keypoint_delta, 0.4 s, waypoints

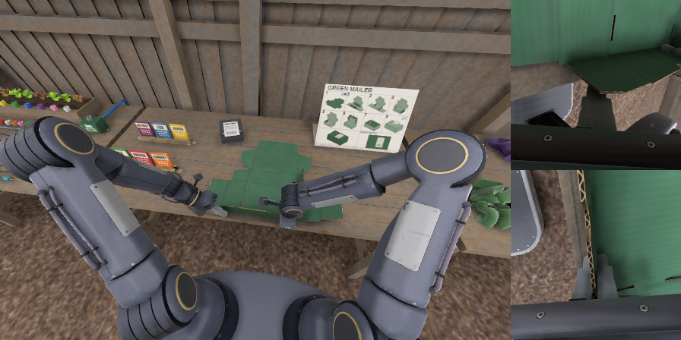R 115 679 328, 4 98 21, 15 -22 96, 2. L -121 661 336, 70 71 -11, 70 -71 -10, 0. Base. Head 8 50. Camera 700, 0 77 64, 100 0 0

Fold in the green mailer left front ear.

R500501501500500502499502493 L499496519504496500497503501 E500500
